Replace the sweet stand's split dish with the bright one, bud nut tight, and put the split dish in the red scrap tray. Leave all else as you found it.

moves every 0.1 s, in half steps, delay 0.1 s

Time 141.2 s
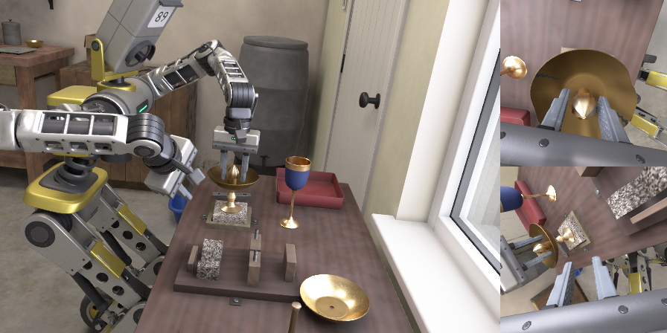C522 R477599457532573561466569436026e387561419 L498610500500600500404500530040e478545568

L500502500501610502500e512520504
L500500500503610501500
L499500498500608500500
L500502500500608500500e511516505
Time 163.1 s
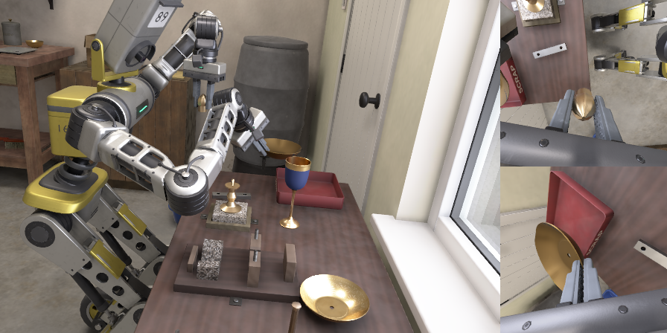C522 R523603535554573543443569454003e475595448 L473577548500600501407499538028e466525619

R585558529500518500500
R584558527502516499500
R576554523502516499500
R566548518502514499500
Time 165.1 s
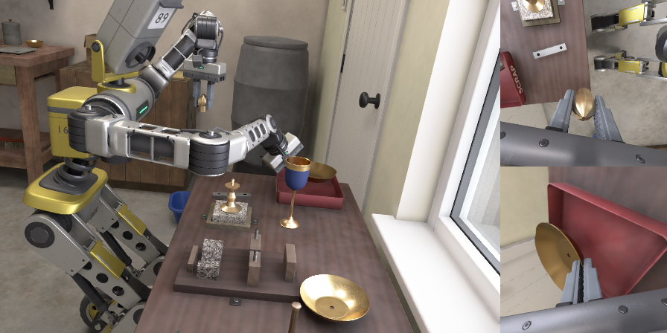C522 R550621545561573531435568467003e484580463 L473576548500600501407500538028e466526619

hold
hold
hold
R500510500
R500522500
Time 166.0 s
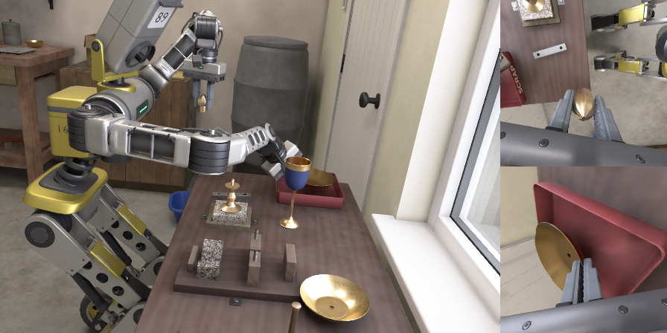C522 R550629545561573532435569467003e484581464 L473577548500600501407499538028e466525619

R498518501
R500514500500500500510
hold
hold
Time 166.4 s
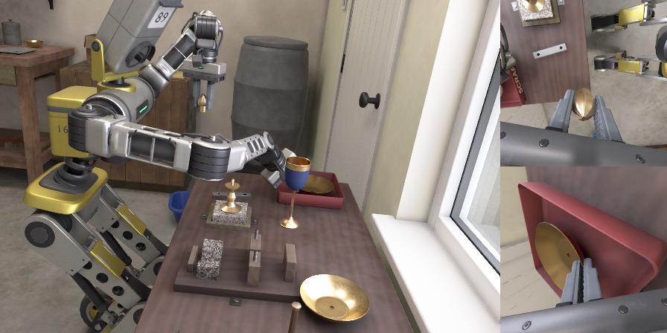C522 R550634545562572532436569467013e484583464 L473577548500600501407499538028e466525619

hold
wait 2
R492490496
R482478491e495478482
R473462482
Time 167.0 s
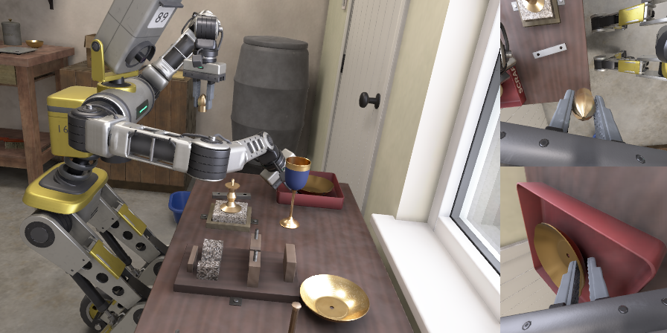C522 R548633545562572532436569467013e484581462 L473577548500600501407499538028e466525619

R468450478
R477432477
R487418475
R494406470
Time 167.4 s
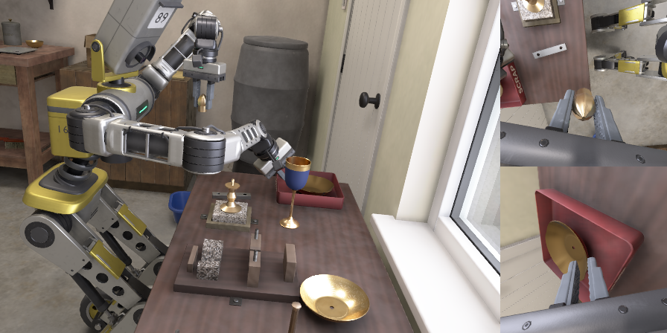C522 R543620540562572532436569467013e481574455 L473577548500600501407499538028e466525619

R497398468
R499396467
R499398464
R498408451
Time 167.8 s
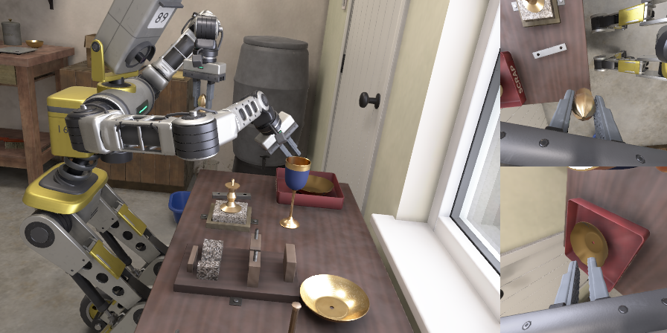C522 R542598533562572532436569467013e477564450 L473577548500600501407499538028e466525619

R496420435
R494444414e458484446
R493468401e453500438
R492488394e446510435
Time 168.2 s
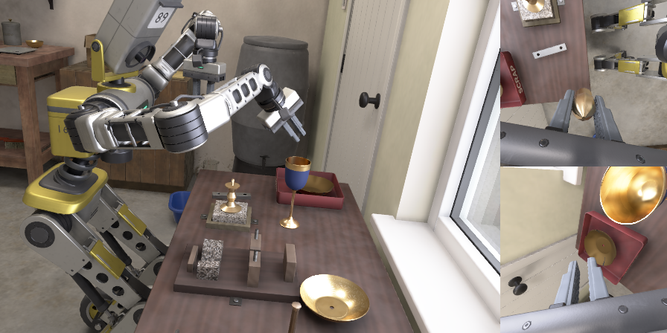C522 R541584520562572532436569467013e471560442 L473577548500600501407499538028e466525619

R494500392
R494500392
R493502391499500503500
R493500391
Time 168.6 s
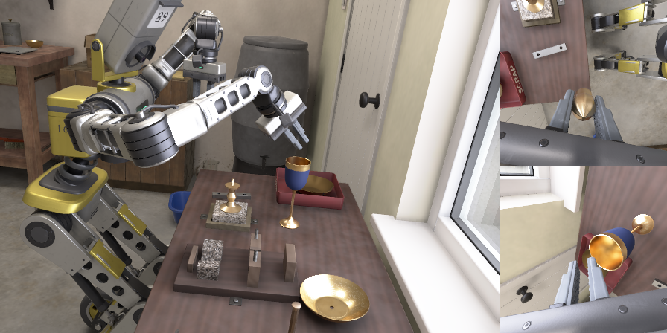C522 R540582494562572532436569467013e455565426 L473577548500600501407499538028e466525619

R493502391
R493508391
R494514392500500500507
R493528398
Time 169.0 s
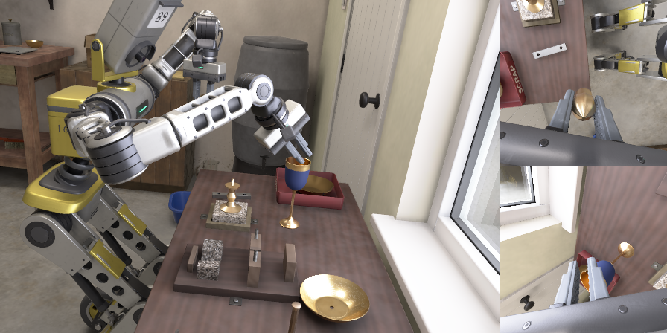C522 R538583470561573532436569467013e444570419 L473577548500600501407499538028e466525619

R494540402
R494554407
R493564412
R493568415
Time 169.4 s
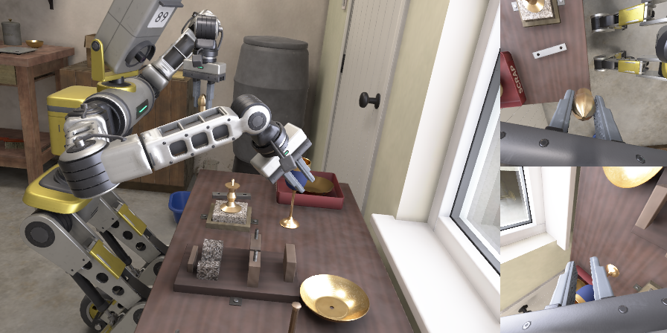C522 R537591451561573532436569467020e437574416 L473577548500600501407500538028e466525619

R494570417
R494570417
R494570417
R494570417e491508497
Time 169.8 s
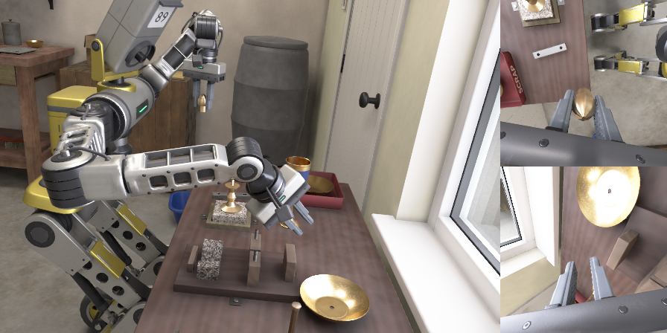C522 R535606433561573532435569467020e431578414 L473577548500600501407500538028e466525619

R494570417e499508498
R494564424e506508501
R495556436
R497540453
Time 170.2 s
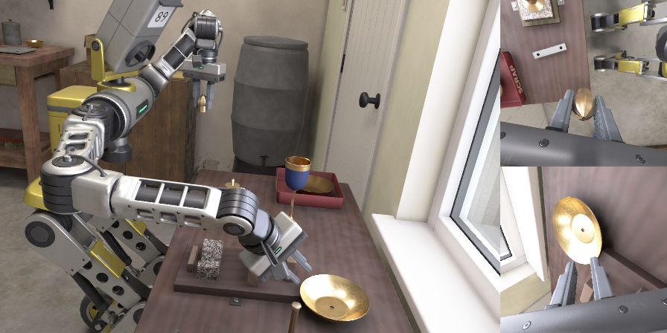C522 R534621415561573532435569467020e430580414 L473577548500600501407499538028e466525619

R498524470
R500510486
hold
hold
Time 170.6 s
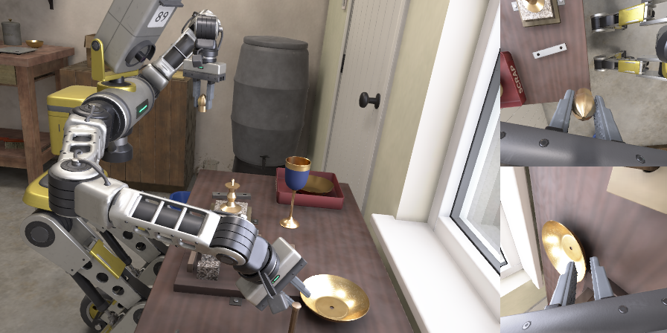C522 R533627407561573532436569467020e432582414 L473577548500600501407499538028e466525619

hold
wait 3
R499498503
hold
R500500500
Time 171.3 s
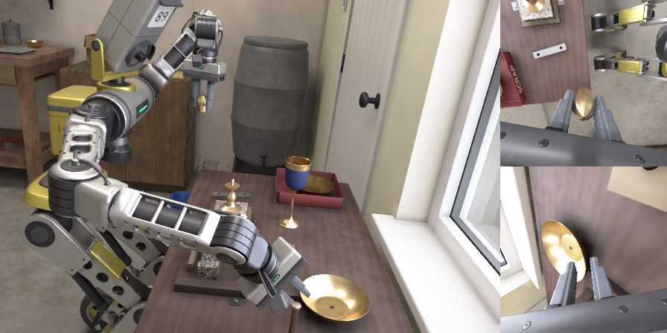C522 R533627408561573532435569466020e432582414 L473577548500600501407499538028e466525619

hold
R504504502
R511512505
R518522509
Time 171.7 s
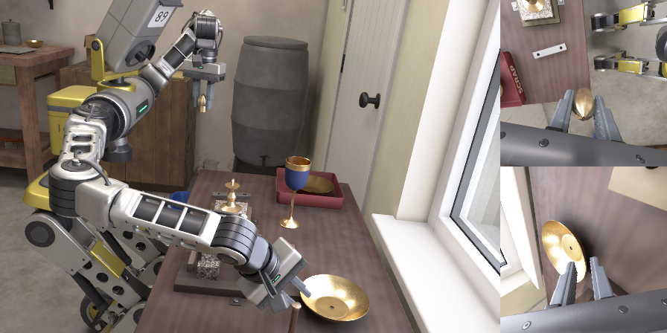C522 R534628408561573532435569467020e432582414 L473577548500600501407499538028e466525619

R522528511
R522526511499502498500
R520522511
R512516506500500500500
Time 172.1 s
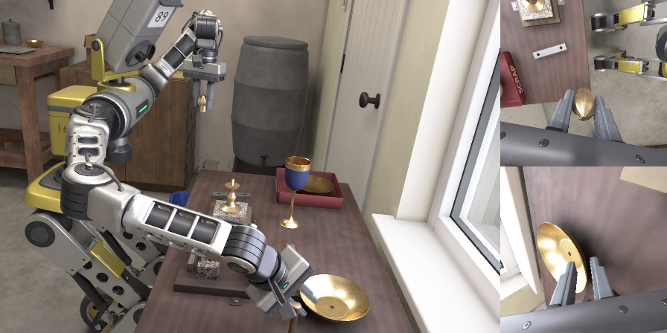C522 R539633411561572531436569467020e437584416 L473577548500600501407499538028e466525619

hold
hold
hold
R500500500500500500480
hold
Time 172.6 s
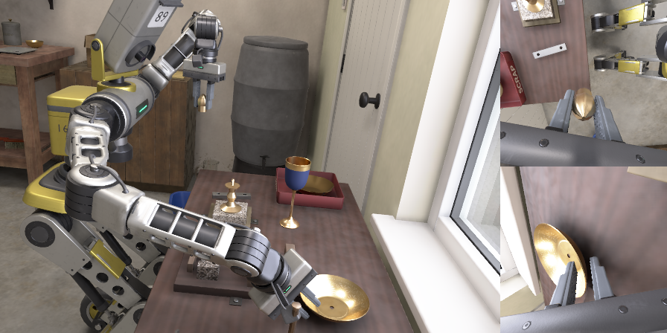C522 R540635411561572532436569467020e438585416 L473577548500600501407499538028e466525619

hold
hold
hold
hold
R500488500
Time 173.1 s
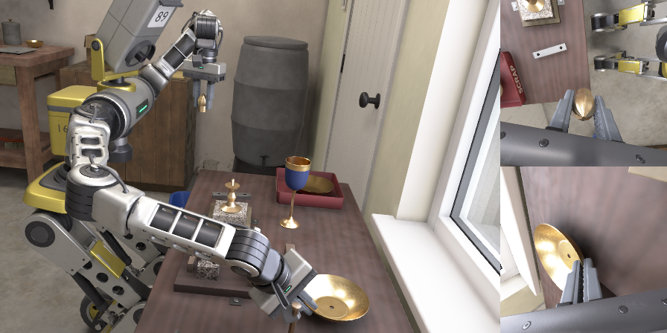C522 R540634411561572532436569467003e438585416 L473577548500600501407499538028e466525619

R500472500
R501450502
R497434507
R492416513501498497500
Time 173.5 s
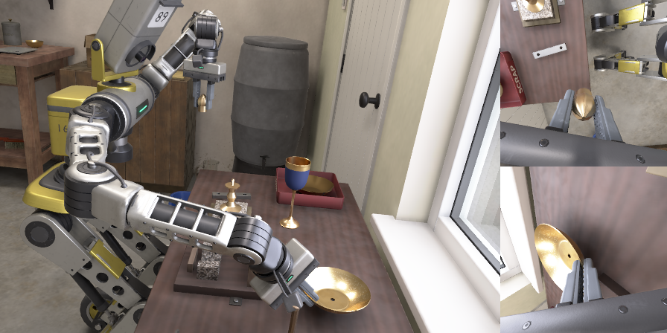C522 R539628411561573531435568466003e438583416 L473577548500600501407499538028e466525619

R489406520501494497500
R487400523501494497500
R483402529502494499500
R475410541502492499500
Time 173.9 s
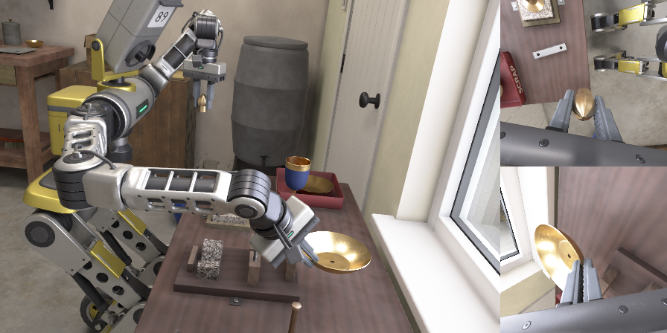C522 R537608416560573533436568464003e435578415 L473577548500600501407499538028e466525619

R466424557502488499500
R458448573502484496500
R451472584501480497500
R447488589502478499500
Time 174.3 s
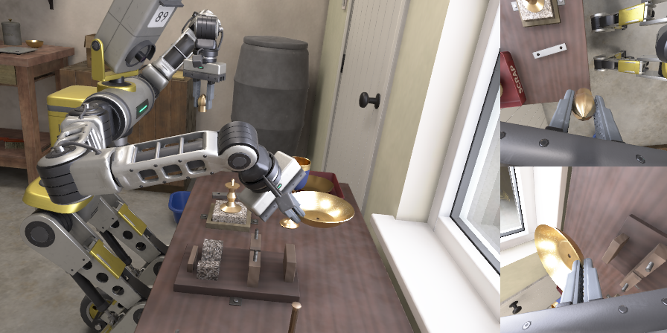C522 R527594431556573540441568457003e428576413 L473577548500600501407499538028e466525619

R446496591502478499500
R444500592502478499500
R444500592503478501500
R444498592503478501500
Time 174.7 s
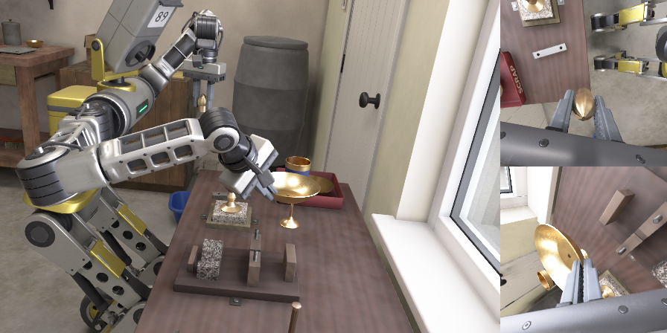C522 R517593449549573547448568449003e423577412 L473577548500600501407499538028e466525619

R446498591502480499500
R446500591502478499500
R446502591502478499500
R445504589502478499500
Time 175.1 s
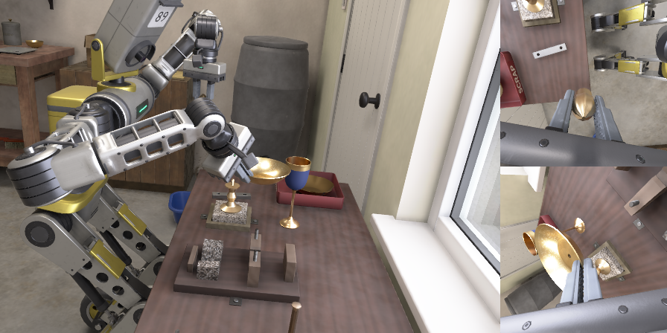C522 R503594471540573555458568440003e419577412 L473577548500600501407499538028e466525619

R447508585502480499500
R457518571503484501500
R469526553503488501500
R482530530
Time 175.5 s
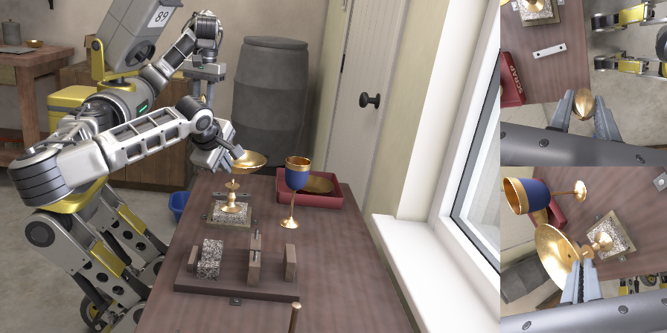C522 R494598486533573560466568436003e420577412 L473577548500600501407499538028e466525619

R492530513502498499500
R497522502
R500514500
hold
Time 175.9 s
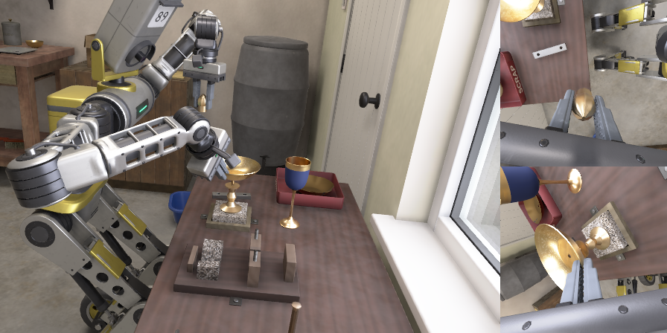C522 R493603488532573560466569436003e419578412 L473577548500600501407499538028e466525619

hold
hold
R499500498
hold
R500502500
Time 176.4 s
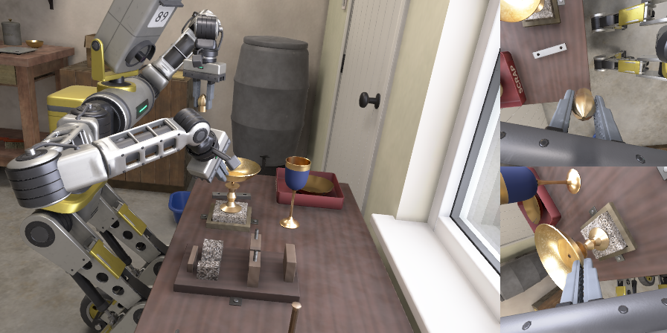C522 R493604488532573560466569435003e418578412 L473577548500600501407499538028e466525619

R500502500
R500504500
R500506500
R500508500
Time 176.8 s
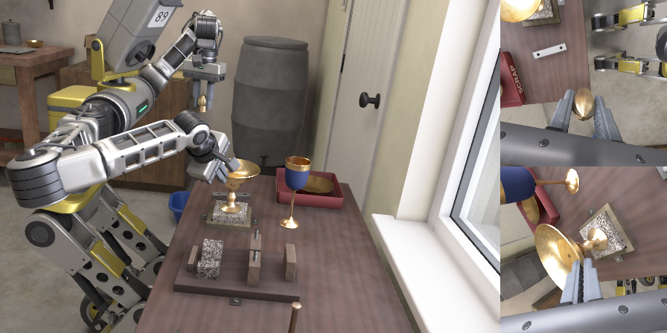C522 R493605488532573560466569436003e418578412 L473577548500600501407499538028e466525619

R500508500
hold
hold
hold
R500504500
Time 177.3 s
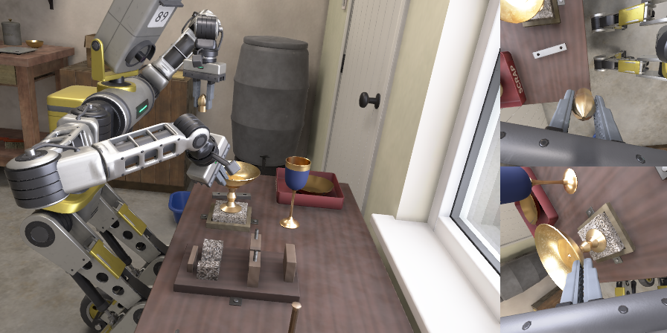C522 R493606488532573560466569436003e418578412 L473577548500600501407499538028e466525619

R500510500
R500514500
R499512498
R499506498
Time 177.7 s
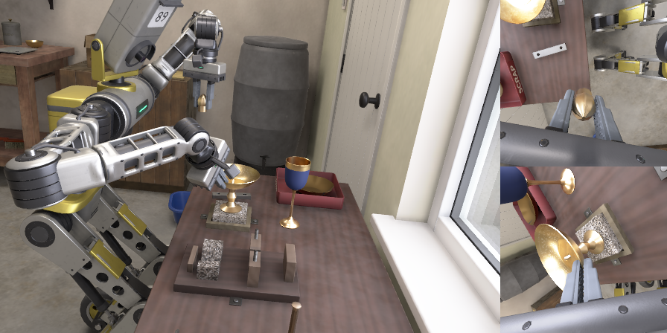C522 R493609488533573561466569436003e417578412 L473577548500600501407499538028e466525619

hold
hold
R500502500498498501519
hold
hold
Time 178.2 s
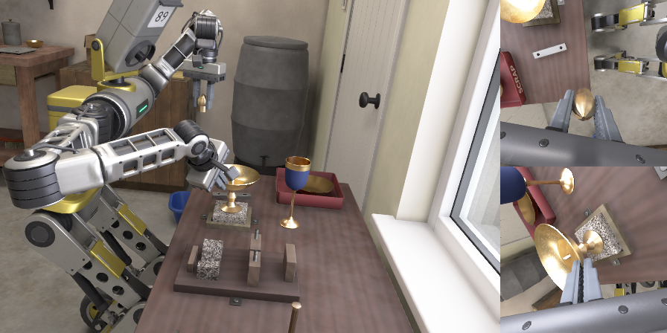C522 R493609488532572561466569436006e417578412 L473577548500600501407499538028e466525619

hold
R498496497
R494488492
R489478481
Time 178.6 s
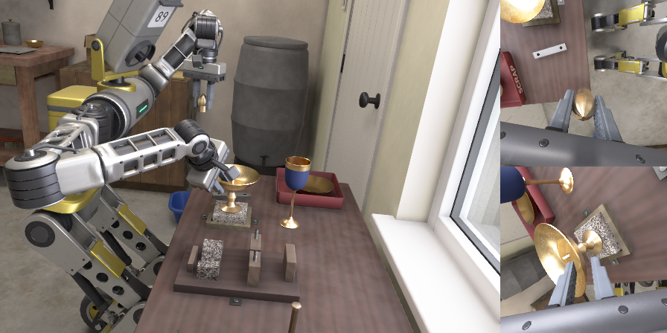C522 R492609487532573561467569435022e417578412 L473577548500600501407499538028e466525619

R485468471
R479466459 L503500493
R471476447 L509504484499498498500
R466484436 L516510470500494500500
